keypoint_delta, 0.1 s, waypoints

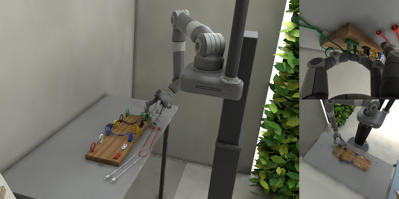R 26 781 1756, -70 62 -36, 45 0 -89, 0, tips 0 -11 158, 30 94 176, 0 7 161, -30 94 176. Base. Camera 851, 2 37 93, 100 -6 0

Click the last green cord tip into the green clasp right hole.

R499498501498500504502500496t500524481i500499501m500463467r500499501 B500500500
